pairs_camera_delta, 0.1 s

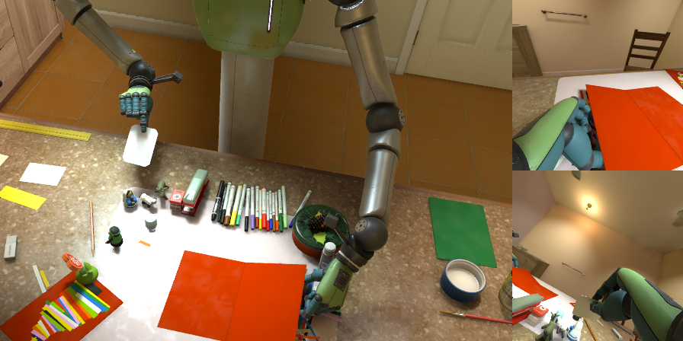R -288 -108 1376, 9 97 -22, 1 -22 -98, 0, tips 14 40 125, 16 53 126, 6 44 71, -10 40 63, -21 39 57. L 90 289 1196, -69 44 58, 14 -70 70, 18, tips 17 -24 106, 17 -70 107, 6 -44 75, -10 -40 66, -21 -39 60. Camera 1806, 8 -70 -71

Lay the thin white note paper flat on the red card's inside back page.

R: position x=+26 y=+35 z=-33 rotation rx=+1.8 ry=-0.5 rz=+0.0 thumb thumb_x=+1 thumb_y=+5 thumb_z=-1 index index_x=+1 index_y=-5 index_z=-2 middle middle_x=+0 middle_y=+0 middle_z=+0 ring ring_x=+0 ring_y=+0 ring_z=+0 little little_x=+0 little_y=+0 little_z=+1 | L: thumb thumb_x=+1 thumb_y=+0 thumb_z=+0 index index_x=+0 index_y=+0 index_z=+0 middle middle_x=+0 middle_y=+0 middle_z=+1 ring ring_x=+0 ring_y=+0 ring_z=+0 little little_x=+1 little_y=+0 little_z=+0
